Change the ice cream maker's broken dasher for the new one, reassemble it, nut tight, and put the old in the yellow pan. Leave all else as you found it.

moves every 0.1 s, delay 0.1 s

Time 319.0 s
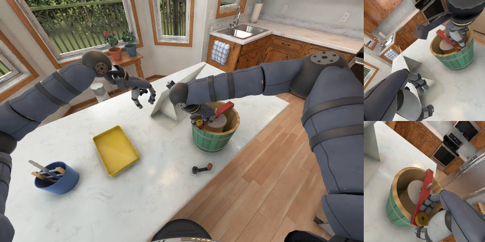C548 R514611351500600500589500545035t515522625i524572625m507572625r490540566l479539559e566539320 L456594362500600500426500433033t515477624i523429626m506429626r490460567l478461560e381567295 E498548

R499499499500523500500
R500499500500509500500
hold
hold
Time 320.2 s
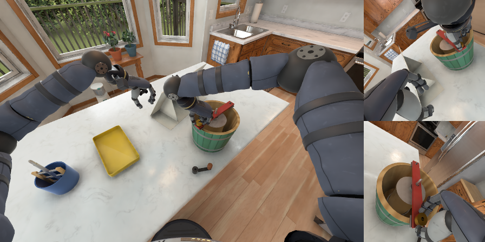C548 R514610352500600500598500520025t515524624i524564626m507564626r490540566l479539559e558536321 L456593362500600500426500433033t515477624i523429626m506429626r490460567l478461560e381567295 E498548

R499500500500483500500t501518496i499495498m499496498r500500497l501500497
R500500500500472500500i499493498m499494498r500500497e514490496
R502500500500460501500i499492498m500493498r500500497
R502500500500450501500r500500497l500500498e533487490
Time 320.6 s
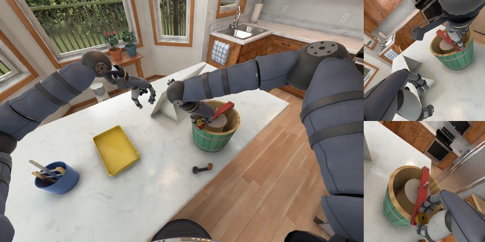C548 R514611352500600500587500550022t515528624i524565626m506565625r490540563l479539557e562534320 L456594362500600500426500433033t515477624i523429626m506429626r490460567l478461560e382567295 E498548

R502500500500446500500r500500497l500500498
R501500500500446500500r500500497l500501498e543493484
R501500500500446500500
R501500500500446501500t498515496m500495498r500501497l500501498e547500478
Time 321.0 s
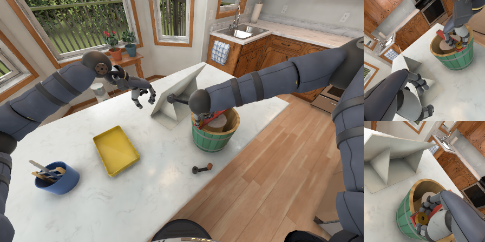C548 R514611352501600500525500597022t516527624i524565625m506565625r490540560l479540554e578530315 L456594362500600500426500433033t515477624i523429626m506429626r490460567l478461560e381567295 E498548

R501500500500448501500
R501500500500451501500e531499481
R501500500500459501500m500494498r499501499l500501498e516492486
R501500500500468501500
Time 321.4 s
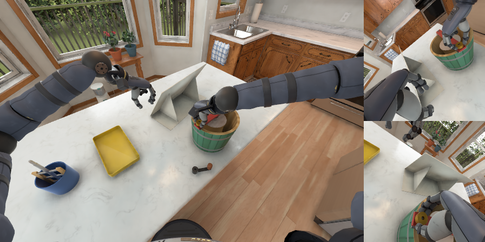C548 R513611351500600500452500588022t516528624i524565626m506565625r490541557l479541552e594530307 L456594362500600500426500433033t515477624i523429626m506429626r490460567l478461560e381567295 E498548

R501500500500473500500
R501500501500475500500r500501499
R501500501500475500500e506511500
R501500501500474500500
